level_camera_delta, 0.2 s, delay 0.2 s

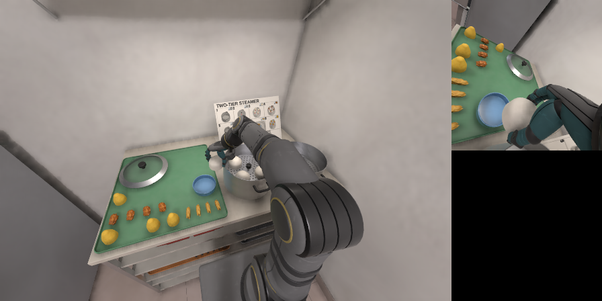R -39 440 444, 0 100 0, -87 0 49, 55, tips 13 5 104, 18 73 105, 4 72 105. Base. Camera 618, 0 65 76, 100 0 0

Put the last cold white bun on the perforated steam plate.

R593495559500503500485t500505500i500496500m500499500 B500500500
